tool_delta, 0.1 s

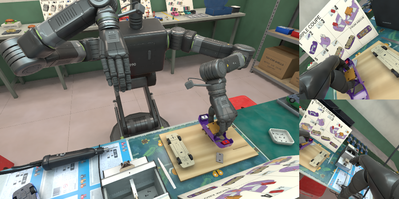R -88 260 452, 0 100 0, 29 0 -96, 96, tips 15 -12 123, 21 106 124, 4 106 125, -13 107 122, -28 104 102. L 236 482 426, 0 100 0, -31 0 95, 15, tips 15 -25 124, 15 -66 125, 7 -44 68, -10 -41 60, -21 -40 55. Base. Camera 1312, -1 61 79, 100 2 0

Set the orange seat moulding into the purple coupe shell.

R500500500 L518501518500500500485t501493499i500506499m500500498r500499498l500499499 B500500500
